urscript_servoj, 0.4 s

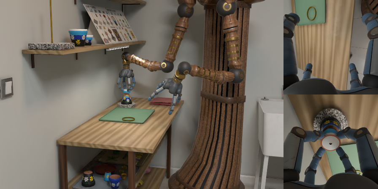R joints 7 14 54 95 -12 -104 -149, 403 -651 953, -1 0 -100, 7 100 0, 55, tips 0 -37 178, 37 0 178, 0 37 178, -38 -1 178. L joints -34 -15 37 117 46 -94 7, 476 145 1012, 14 -60 -79, -99 -5 -13, 195, tips 0 110 179, 110 0 179, 0 -110 179, -110 0 179. Torso joints 632. Base. Camera 1568 2061 1459, -43 -88 -18, -90 43 1
servoj([0.1136, 0.2463, 0.9510, 1.6621, -0.2102, -1.8092, -2.5982]) # right
rq_move(183) # right
set_thumb([0.000, -0.037, 0.178]) # right
set_index([0.037, 0.000, 0.178]) # right
set_middle([0.000, 0.037, 0.178]) # right
set_ring([-0.038, -0.001, 0.178]) # right
servoj([-0.5911, -0.2617, 0.6472, 2.0453, 0.8036, -1.6371, 0.1180]) # left
rq_move(0) # left
set_thumb([0.000, 0.110, 0.179]) # left
set_index([0.110, 0.000, 0.179]) # left
set_middle([0.000, -0.110, 0.179]) # left
set_ring([-0.110, 0.000, 0.179]) # left
set_torso([0.632])
set_base([0.000, 0.000, 0.0000])

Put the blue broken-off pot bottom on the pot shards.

servoj([0.1227, 0.2404, 0.9489, 1.6075, -0.1960, -1.7595, -2.6002]) # right
rq_move(202) # right
set_thumb([0.000, -0.033, 0.177]) # right
set_index([0.033, -0.001, 0.176]) # right
set_middle([0.000, 0.031, 0.176]) # right
set_ring([-0.033, -0.001, 0.177]) # right
set_base([0.000, 0.000, -0.0001])
